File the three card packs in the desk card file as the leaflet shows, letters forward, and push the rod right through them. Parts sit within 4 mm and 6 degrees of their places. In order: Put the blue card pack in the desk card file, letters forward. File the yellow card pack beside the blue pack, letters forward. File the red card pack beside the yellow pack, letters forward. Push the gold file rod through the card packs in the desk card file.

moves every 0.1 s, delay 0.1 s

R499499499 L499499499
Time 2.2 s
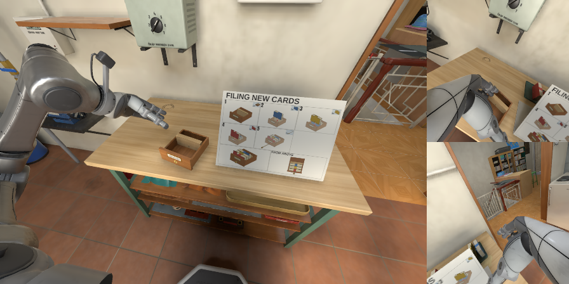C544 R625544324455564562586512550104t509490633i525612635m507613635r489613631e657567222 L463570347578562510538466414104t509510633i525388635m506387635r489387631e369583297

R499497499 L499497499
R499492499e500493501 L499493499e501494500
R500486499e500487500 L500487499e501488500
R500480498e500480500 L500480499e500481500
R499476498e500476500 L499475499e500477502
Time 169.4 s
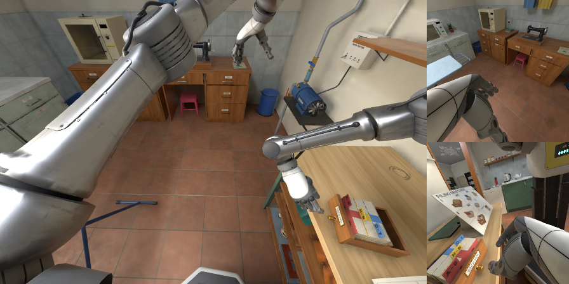C544 R590628307573566481475499403020t514525634i516576635m507547580r489544571e613542309 L541544412543587525582474449104t509510633i525388635m506387635r489387631e477519331

hold
hold
hold
hold
hold
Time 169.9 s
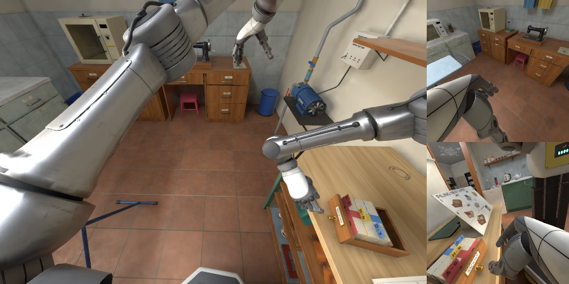C544 R590628307573566481475499403020t514525634i516576635m507547580r489544571e613542309 L541544412543587525582474449104t509510633i525388635m506387635r489387631e477519331

hold
hold
hold
hold
hold
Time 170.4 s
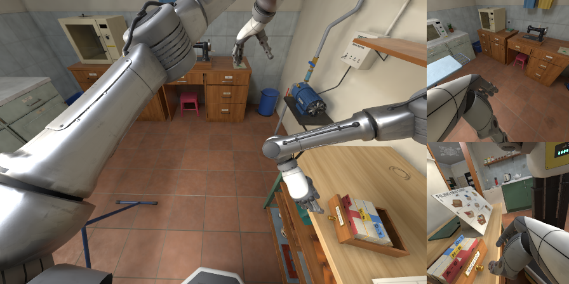C544 R590628307573566481475499403020t514525634i516576635m507547580r489544571e613542309 L541544412543587525582474449104t509510633i525388635m506387635r489387631e477519331

done
